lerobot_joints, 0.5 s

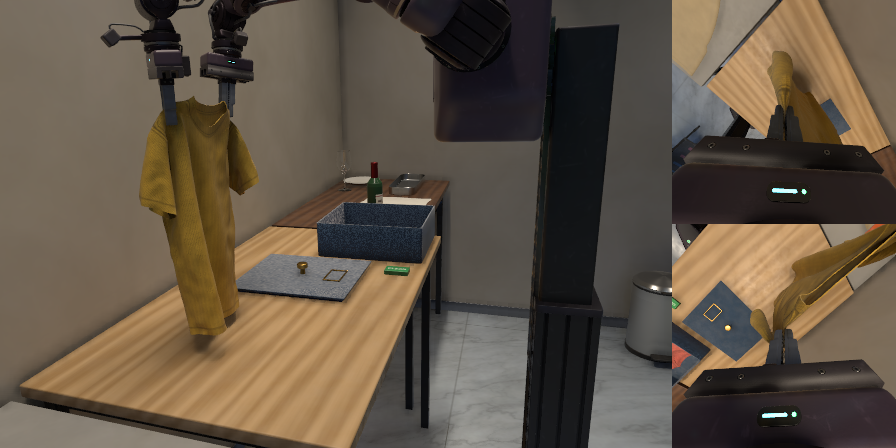R joints 125 3 -133 60 -58 56 -171, 620 -38 1273, 0 20 -98, 58 80 17, 2. L joints 126 9 -138 59 -74 51 -3, 621 171 1274, 1 0 -100, 71 -71 0, 3. Torso joints 901. Base. Camera 17 1010 1333, 31 -91 -27, -95 -31 -4
{"right_j1.pos": 124.9, "right_j2.pos": 3.1, "right_j3.pos": -132.8, "right_j4.pos": 59.8, "right_j5.pos": -57.5, "right_j6.pos": 55.9, "right_j7.pos": -171.0, "right_grip.pos": 2, "left_j1.pos": 126.3, "left_j2.pos": 8.7, "left_j3.pos": -138.3, "left_j4.pos": 59.3, "left_j5.pos": -73.9, "left_j6.pos": 50.7, "left_j7.pos": -2.6, "left_grip.pos": 2, "t1.pos": 900.5, "forward.pos": 0.0, "left.pos": 0.0, "turn_left.pos": 0.0}

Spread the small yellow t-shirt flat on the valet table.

{"right_j1.pos": 124.9, "right_j2.pos": 3.2, "right_j3.pos": -133.0, "right_j4.pos": 59.9, "right_j5.pos": -57.4, "right_j6.pos": 56.0, "right_j7.pos": -171.5, "right_grip.pos": 0, "left_j1.pos": 126.3, "left_j2.pos": 8.7, "left_j3.pos": -138.4, "left_j4.pos": 59.1, "left_j5.pos": -73.9, "left_j6.pos": 50.9, "left_j7.pos": -2.7, "left_grip.pos": 0, "t1.pos": 900.6, "forward.pos": 0.0, "left.pos": -0.1, "turn_left.pos": 0.0}
